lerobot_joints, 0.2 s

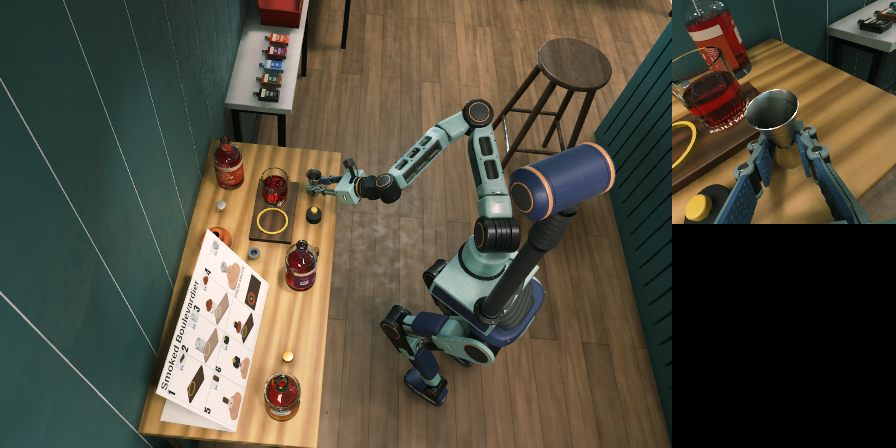R joints 45 69 88 134 43 -68 95, 580 171 890, 83 18 -53, 22 -98 1, 26. Torso joints 224. Base. Camera -99 1011 2330, 31 -45 -84, -75 -65 7
{"j1.pos": 45.4, "j2.pos": 69.2, "j3.pos": 88.0, "j4.pos": 133.6, "j5.pos": 42.9, "j6.pos": -67.9, "j7.pos": 94.6, "grip.pos": 19, "t1.pos": 223.9, "forward.pos": 0.0, "left.pos": 0.0, "turn_left.pos": 0.0}

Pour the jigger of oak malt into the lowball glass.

{"j1.pos": 45.4, "j2.pos": 69.2, "j3.pos": 87.8, "j4.pos": 133.6, "j5.pos": 42.9, "j6.pos": -67.8, "j7.pos": 94.5, "grip.pos": 0, "t1.pos": 223.9, "forward.pos": -0.1, "left.pos": 0.0, "turn_left.pos": 0.0}
